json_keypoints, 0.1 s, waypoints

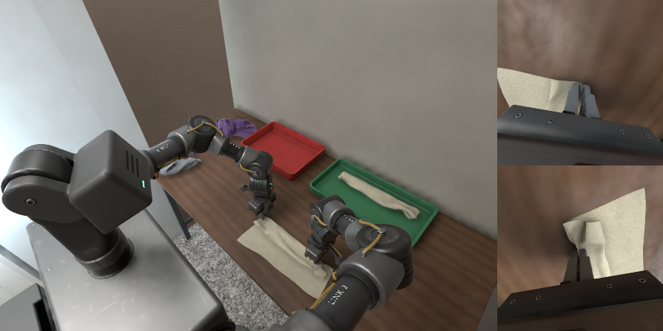R 527 -88 837, -1 0 -100, -100 -1 1, 2. L 528 190 837, 0 0 -100, 100 1 0, 8. Base. Camera 98 -310 1755, 44 58 -68, 73 -67 -9
{"right": {"points": [529.1, -87.6, 956.8, 538.6, -87.9, 836.7, 516.3, -88.2, 837.0]}, "left": {"points": [528.1, 190.0, 957.1, 541.9, 190.2, 837.0, 513.6, 189.8, 837.1]}, "base": [0.0, 0.0, 0.000]}

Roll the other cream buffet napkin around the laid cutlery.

{"right": {"points": [552.6, -86.8, 958.0, 561.2, -87.5, 837.9, 541.2, -87.7, 838.1]}, "left": {"points": [553.3, 190.9, 958.3, 564.5, 191.3, 838.1, 538.6, 191.0, 838.5]}, "base": [-0.3, 0.0, 0.000]}
